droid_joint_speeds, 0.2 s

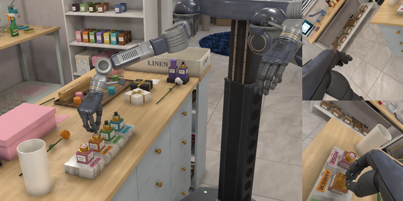R joints -31 90 109 55 -66 -51 -58, 690 -102 127, 0 5 -100, 94 34 2, 6, tips 15 35 124, 24 56 126, 6 56 125, -10 43 56, -22 42 51. L joints 92 79 -42 113 87 -102 13, 356 401 349, 0 0 -100, -100 0 0, 96, tips 15 12 123, 21 -106 124, 4 -106 125, -13 -107 122, -28 -104 102. Torso joints 688. Base. Camera 1259 902 737, -59 -70 -40, -75 66 -3

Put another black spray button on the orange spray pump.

[0.00, -0.03, 0.01, 0.00, 0.03, 0.02, -0.03, 1.00, 0.000, 0.000, 0.000, 0.000, 0.000, 0.000, 0.000, 0.000, 0.000, 0.000, 0.000, 0.000, 0.000, 0.000, 0.000, 0.01, 0.00, 0.00, 0.00, 0.00, 0.00, -0.01, 0.00, 0.000, 0.000, 0.000, 0.000, 0.000, 0.000, 0.000, 0.000, 0.000, 0.000, 0.000, 0.000, 0.000, 0.000, 0.000, 0.000, 0.000, 0.000, 0.00]
